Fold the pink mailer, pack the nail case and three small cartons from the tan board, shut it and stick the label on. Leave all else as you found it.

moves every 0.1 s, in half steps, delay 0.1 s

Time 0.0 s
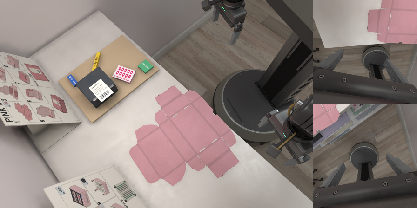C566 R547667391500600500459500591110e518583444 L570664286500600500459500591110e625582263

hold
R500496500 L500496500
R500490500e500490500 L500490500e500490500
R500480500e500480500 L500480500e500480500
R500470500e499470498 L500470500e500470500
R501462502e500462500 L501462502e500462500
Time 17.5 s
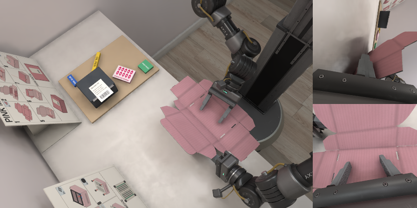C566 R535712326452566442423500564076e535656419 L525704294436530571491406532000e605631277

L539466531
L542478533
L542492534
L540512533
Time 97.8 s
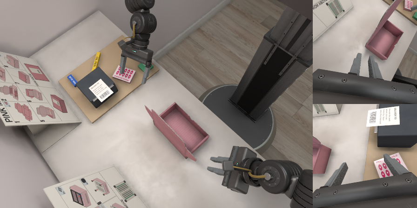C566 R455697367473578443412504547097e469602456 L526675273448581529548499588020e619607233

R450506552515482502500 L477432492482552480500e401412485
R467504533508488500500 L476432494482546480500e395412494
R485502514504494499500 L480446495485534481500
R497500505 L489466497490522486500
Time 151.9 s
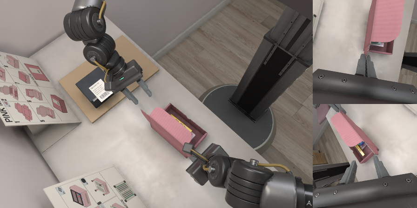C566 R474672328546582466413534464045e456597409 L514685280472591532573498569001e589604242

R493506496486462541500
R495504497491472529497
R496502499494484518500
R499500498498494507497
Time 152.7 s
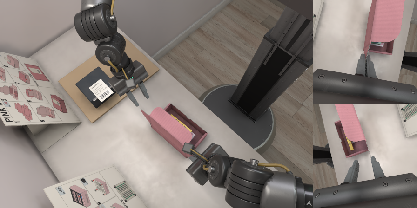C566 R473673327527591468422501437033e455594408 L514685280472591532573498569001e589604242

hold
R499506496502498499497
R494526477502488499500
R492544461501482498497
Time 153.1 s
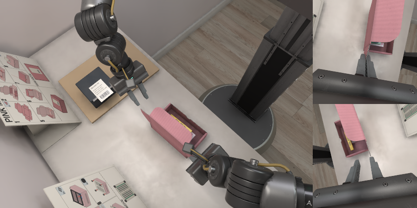C566 R472674327528591469422502437027e455594407 L514685280472591532573498569001e589604242

R501554463499486498500
R510550477500494500497
R512532491
R505510497499500502497
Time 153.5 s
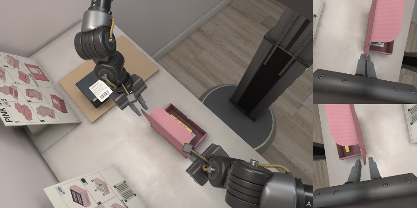C566 R472683320532591472429503430021e458598397 L514685280472591532573498569001e589604242

hold
R501500502500500500497
hold
R500500500500500500497
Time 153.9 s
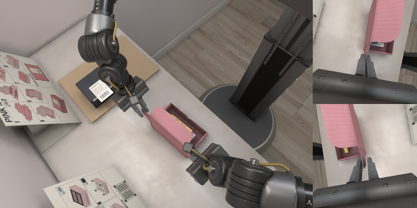C566 R473685320531591471429502430015e459599396 L514685280472591532573498569001e589604242

hold
R500498500500500500497
hold
R500500500500500500497
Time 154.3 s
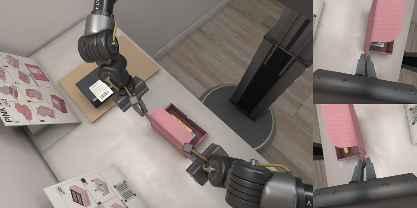C566 R473685320531591472429502430008e458599396 L514685280472591532573498569001e589604242

hold
R500500500500500500497
hold
hold
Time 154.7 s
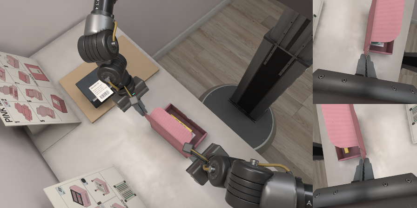C566 R473685320531591471429502430002e458599396 L514685280472591532573498569001e589604242

R501500502500500500506
R502500501500508500500 L502500501500490500500
R512500505501536502500 L510500508500458500500
R523500508501564502500 L518500514498424501500e544532495
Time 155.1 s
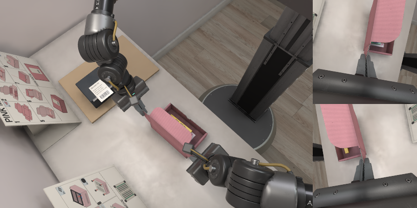C566 R473685320528591469423502437002e458600399 L514685281469591529565498576001e592606241

R532500510499586502500 L519498516498410501500
R536500509499594502500e512536546 L513498517498410501500
R536500503497598503500e516536521 L506500515498414501500
R534502497496596501500 L502502514501418502500
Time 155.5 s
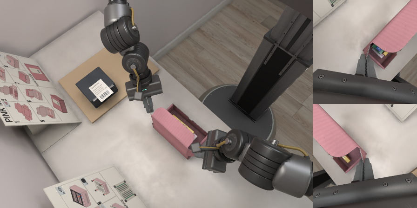C566 R479684322507591460401501485002e460606407 L517684283459591507516499599001e596611242

R536504495492588494506 L500504515506426507500
R537504490484576488500 L501504518514434513500
R535506491476562479500 L498504523523442523500
R533506491467552476506 L495506528527452530506
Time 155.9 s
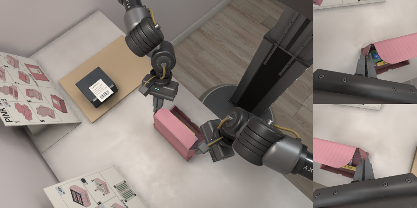C566 R486685321485589456409505542003e464614406 L517685286455589490467494594003e594618248

R527508493464534480506 L494506526523468533506
R524510496465520486506e541556586 L498508523515480533506e585544503
R520510497467512492506e553560585 L499508521511488534506e577532501
R518512499467506498506e562560581 L503510518507494533506e559526503
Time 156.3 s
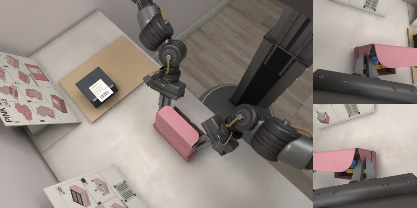C566 R490686320481577439423527558009e473627423 L517686291437577486450474583010e610630250

R516512500468500502506e559550569 L504512515502500532506e546524511
R515512502469496506506e551540553 L504514514498504532506e540536525
R515514502466494511506e550536543 L504514515490506534506e540550543
R516518504464492520506e555536535 L508518514483508538506e537554554
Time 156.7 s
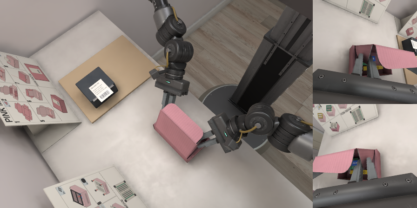C566 R493688321477564427422534553012e482634432 L518688293424564485455466583012e616634253

R514520507464492528506e559538528 L510520514475508538506
R513524509465492534506e560538515 L509524512468508537506
R510522508470492535500 L508522506464502530500
R508516506476492533500 L507518502462492522500
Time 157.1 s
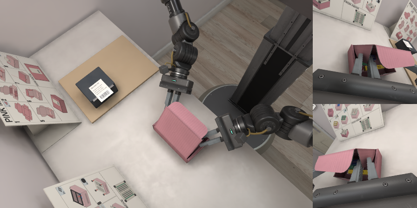C566 R495693323471541414414528543013e493641438 L520693295411541479466471590013e622644264

R505512503482492527500 L504512499466484513500
R503508503489494520500 L502508499474478505500
R502504501495494512500 L501506498481478497506
R502504501498494507500 L501504498482478494500e492528570
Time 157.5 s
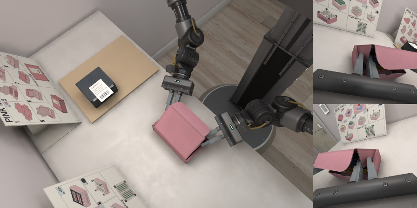C566 R496695324468526409409516537013e500646437 L521695295413529460455488588010e620653281

R500502500497494505500 L500502494483478492506e496526573
L501500496485476491500e496524580
L501498496490476492506e494518578
L501500498492476494506e492516579
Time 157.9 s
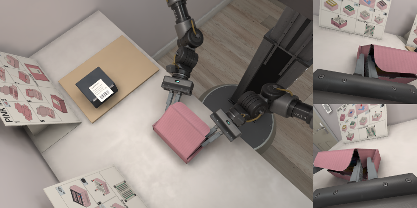C566 R495696324469525408408515535013e500646437 L522696294421529446442497582005e620657292

L499500498495482495506
L500500500498492499506
R501498498
L500498500500502500506
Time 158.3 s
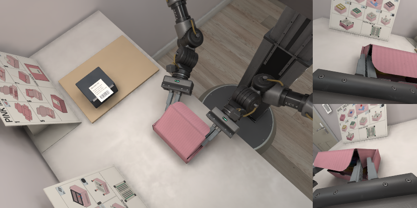C566 R495696324469525408408515535013e500646437 L522696294429529437434501575002e618659304

hold
hold
R502500499500498500510 L498500501500502500490
hold
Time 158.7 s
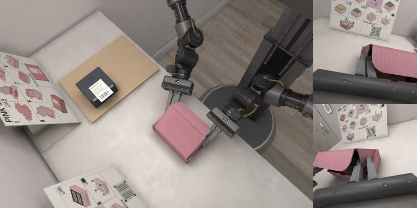C566 R495695324469525408408515535013e500646437 L522696294429530437434501575001e618659304

hold
hold
hold
hold
R502498506
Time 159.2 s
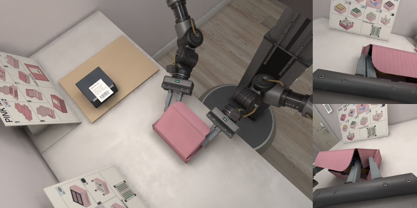C566 R496695324470525408407515535023e500645437 L522696294428530437434501575001e618659303

R507494525
R516484545499498498508
R532466558499488496500
R543450553497474495512
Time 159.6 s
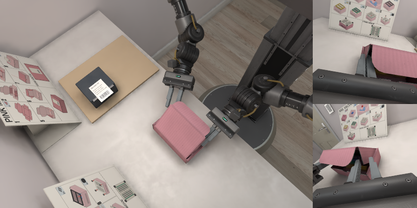C566 R499692331473525407407516532031e499642445 L522696294428530437434501576001e618659303

R551434520496454493500e426430532
R552428484497438490504
R543438458505430495500
R532458448511428501505
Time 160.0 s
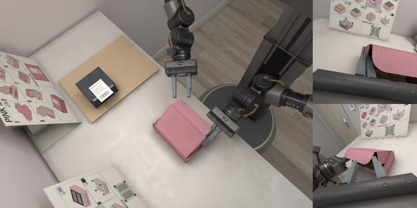C566 R508680332503524403402521502039e487632449 L522696294428530437434501576001e618658303

R521478445517428508500
R512490443520430513504
R505498441521432517500
R501502440521434517503
